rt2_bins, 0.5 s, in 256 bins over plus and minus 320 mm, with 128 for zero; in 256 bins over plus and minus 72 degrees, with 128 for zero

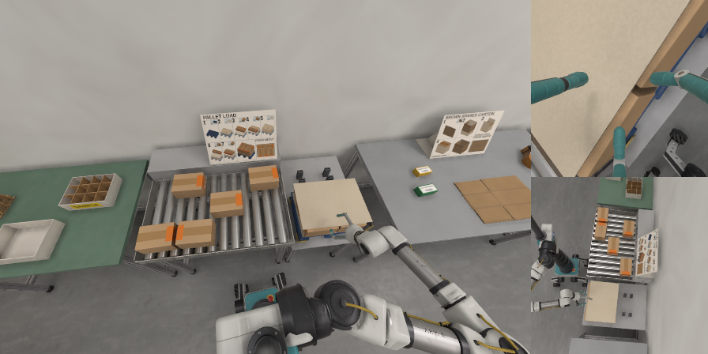R 330 -472 69, 54 -6 -84, -83 9 -55, 81, tips 0 -48 200, 40 23 200, -41 23 200. Base. Head -12 57. Camera 75 -26 1066, 53 -11 -84, -21 -98 -1

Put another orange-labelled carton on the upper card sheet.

0 125 128 134 128 128 128 124 128 128 128 128 128 128 128 128 128 128 128 128 128 128
